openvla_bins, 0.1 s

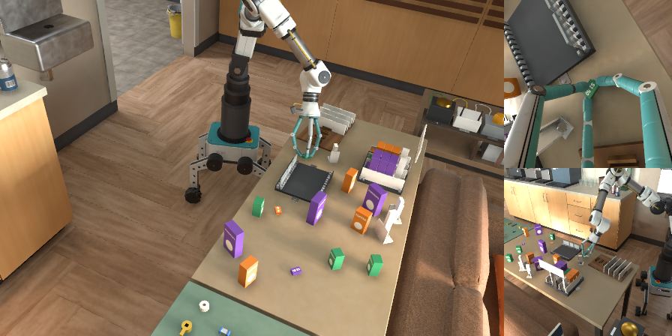R 209 -51 1627, -6 99 16, -7 -16 98, 19, tips 0 -4 199, 18 10 199, -20 11 199. Base. Camera 1781, 8 -77 -63

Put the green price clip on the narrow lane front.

129 124 125 127 133 127 3 128 130 127 127 128 127 129 127 127 128 128 128
